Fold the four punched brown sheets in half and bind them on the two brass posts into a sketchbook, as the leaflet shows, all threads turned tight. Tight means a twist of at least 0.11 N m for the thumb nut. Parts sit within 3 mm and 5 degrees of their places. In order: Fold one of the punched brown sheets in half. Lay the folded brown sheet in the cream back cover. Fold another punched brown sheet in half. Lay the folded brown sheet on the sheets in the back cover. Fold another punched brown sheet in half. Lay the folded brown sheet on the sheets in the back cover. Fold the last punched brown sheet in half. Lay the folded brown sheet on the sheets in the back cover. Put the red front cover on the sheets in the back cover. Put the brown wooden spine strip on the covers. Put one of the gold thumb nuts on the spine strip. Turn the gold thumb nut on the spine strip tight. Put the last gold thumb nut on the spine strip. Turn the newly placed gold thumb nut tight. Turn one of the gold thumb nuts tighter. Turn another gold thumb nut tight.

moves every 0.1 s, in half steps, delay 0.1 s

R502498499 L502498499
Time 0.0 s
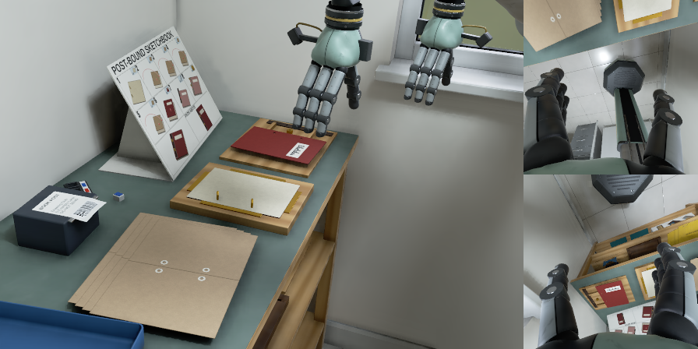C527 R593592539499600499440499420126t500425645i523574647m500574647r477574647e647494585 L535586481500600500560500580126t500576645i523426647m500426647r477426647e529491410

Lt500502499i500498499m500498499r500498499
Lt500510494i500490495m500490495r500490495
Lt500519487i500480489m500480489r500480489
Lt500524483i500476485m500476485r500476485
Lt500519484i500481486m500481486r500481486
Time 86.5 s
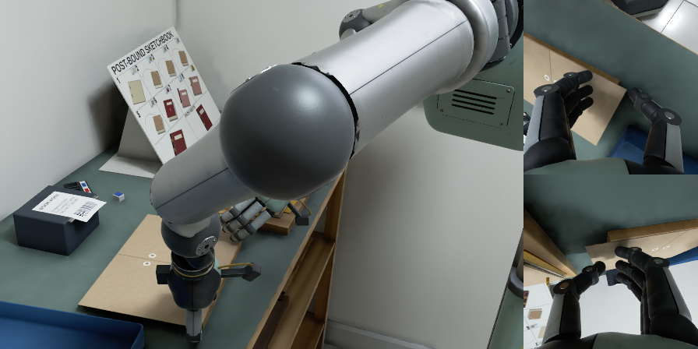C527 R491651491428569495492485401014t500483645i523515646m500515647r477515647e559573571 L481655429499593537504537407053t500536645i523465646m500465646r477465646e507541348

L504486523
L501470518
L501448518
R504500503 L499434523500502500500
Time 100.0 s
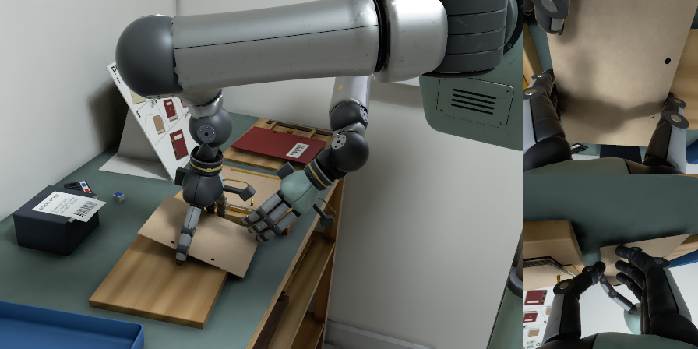C527 R505652494428569497490485402014t500483645i523515647m500515647r477515647e558568573 L476654485490599505475502403126t500586638i523419642m500419642r477418642e472548417

R570480477 L505468513496506489500
R569482468 L508456530495510480500
R548474464 L514464558495508480500
R523464464 L522478584495506482500
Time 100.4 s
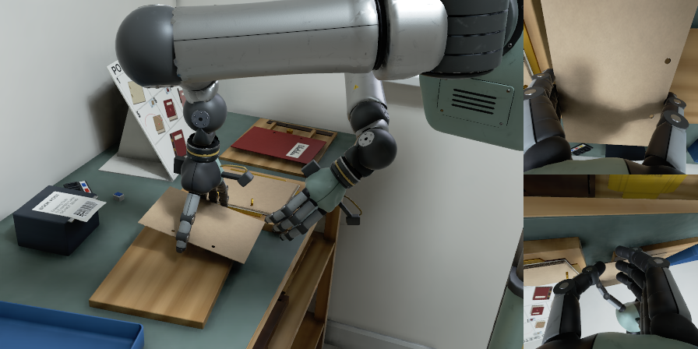C527 R519648488428569497491485402014t500483645i523515647m500515647r477515647e553565568 L477647489500600503471502404126t500586638i523419642m500419642r477418642e472545423

R509476479 L528490599495506487500e515498613
L528496603496504493500e523488615
L528500603497502495500e533490612
R502498499 L528500599499502494500e540500608
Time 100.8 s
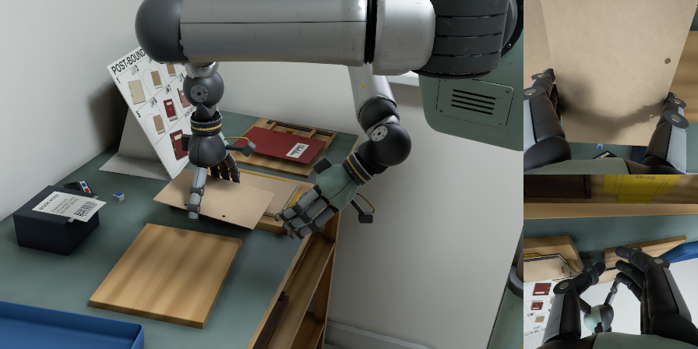C527 R520644485428569497490485402014t500483645i523515647m500515647r477515647e555570569 L483645511509600499467502406126t500586638i523419642m500419642r477418642e477543447

L529500601499504494500
L528500599500504496500
L529502601500502496500
L527504597500502496500
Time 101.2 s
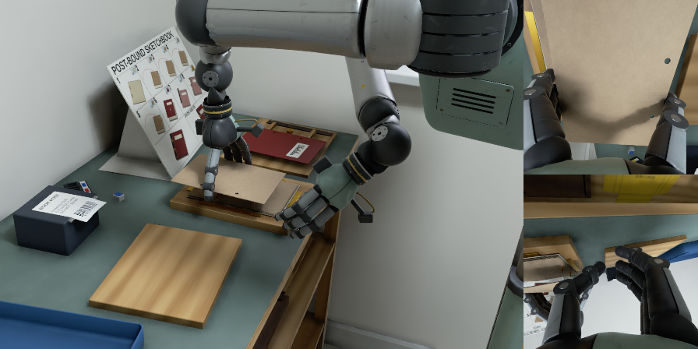C527 R520644485428569497490485402014t500483645i523515647m500515647r477515647e555569568 L489645533514599497465502406126t500586638i523419642m500419642r477418642e490545471

L525508585
R503498498 L519508567500500500500e605520586
L510504534
hold
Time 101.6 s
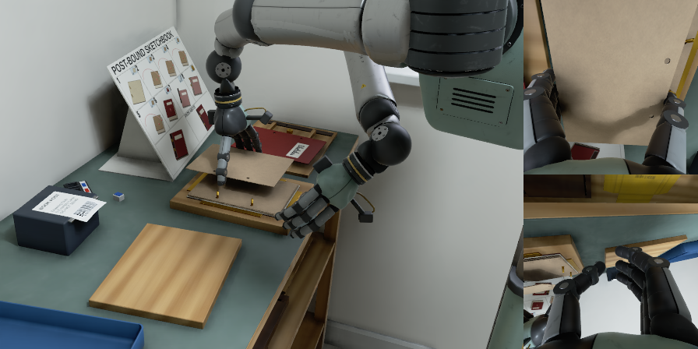C527 R520644485428569497490485402014t500483645i523515647m500515647r477515647e555569568 L494648550516599496464502407126t500586638i523419642m500419642r477418642e509549489

L497498495
hold
hold
hold
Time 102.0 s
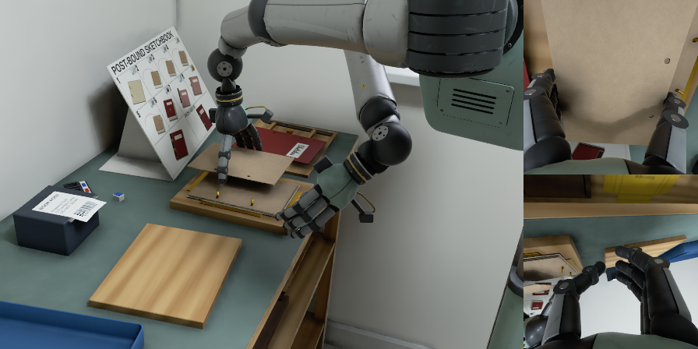C527 R520644485428569497490485402014t500483645i523515647m500515647r477515647e555569568 L493648551516599496464502407126t500586638i523419642m500419642r477418642e509549489

hold
L503496494
R502500495 L502496492
hold
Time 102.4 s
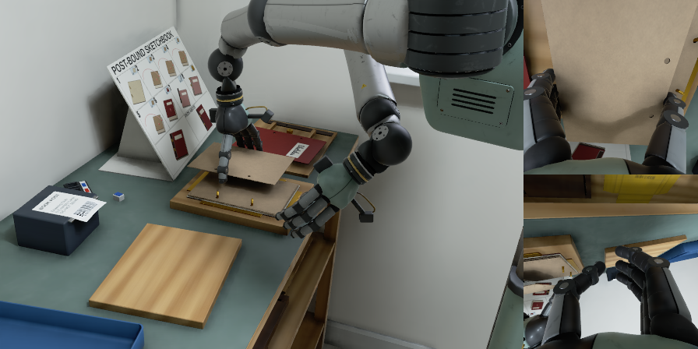C527 R520644485428569497490485402014t500483645i523515647m500515647r477515647e555569568 L494647551515599496464502407126t500586638i523419642m500419642r477418642e508549488

hold
Li500503502m500501501
hold
L505502481
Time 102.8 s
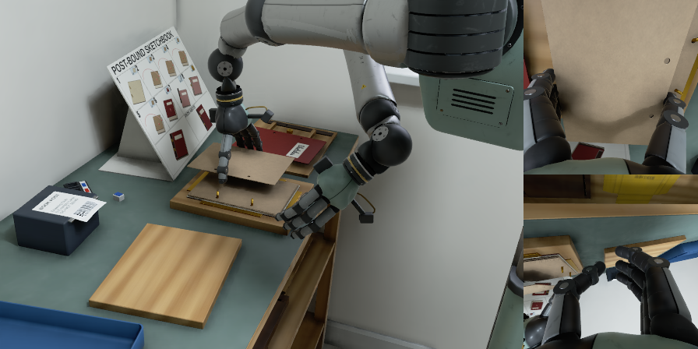C527 R520644484428569497490485402014t500483645i523515647m500515647r477515647e555569568 L493647551515599496464502407126t500586638i523419643m500419642r477418642e508549488

L509510454
L509512438503500501500
L509510438
L508508449501500502500
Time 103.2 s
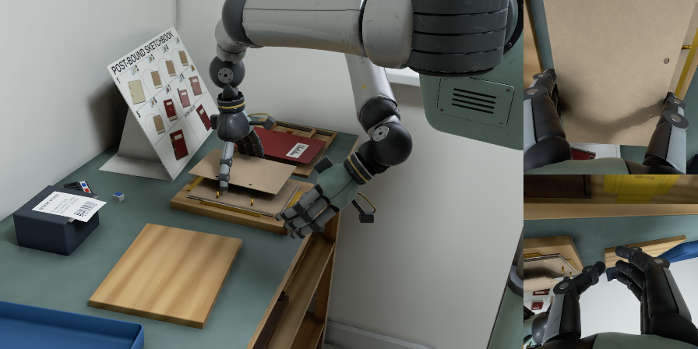C527 R520644485428569497490485402014t500483645i523515647m500515647r477515647e555569568 L495649543515599497464503407126t500586639i523419643m500419642r477418642e497548478

L507506468
L506506483
L503506494
L501506497
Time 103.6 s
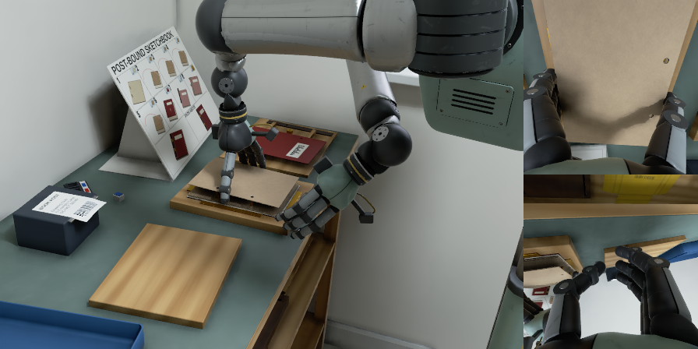C527 R520644484428569497490485402014t500483645i523515647m500515647r477515647e555569568 L496652535514599497464503407126t500586639i523420643m500419642r477418642e490549470

L501506497
L503506496
L503504498
L502502499
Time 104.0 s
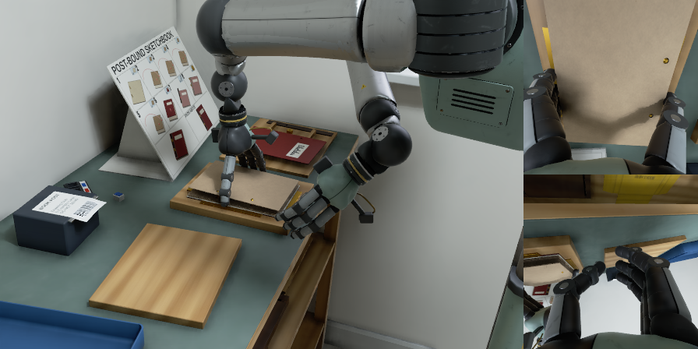C527 R520644484428569497490485402014t500483645i523515647m500515647r477515647e555569568 L496653535514599497464503407126t500586639i523420643m500419642r477419642e490550470

Li500504501m500503501r500503501
hold
hold
hold
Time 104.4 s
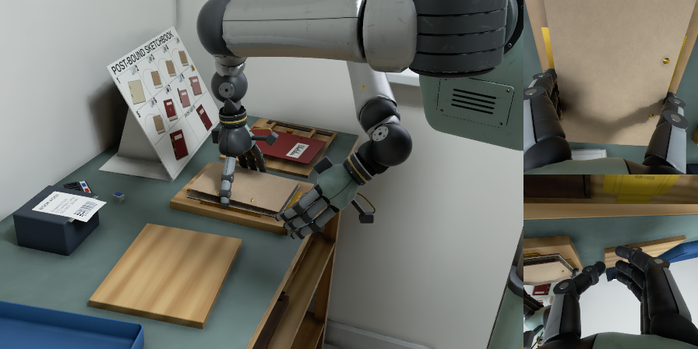C527 R520644484428569497490485402014t500483645i523515647m500515647r477515647e555569568 L496653535514599498464503407126t500586639i523420643m500420643r477419642e490550470

hold
hold
L501500497
hold
L502500499
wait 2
L500500496i500502501m500501500
L499500494500500500500t500499501i500501501r500501501
L499498494t500501500i500499500m500499500r500499500
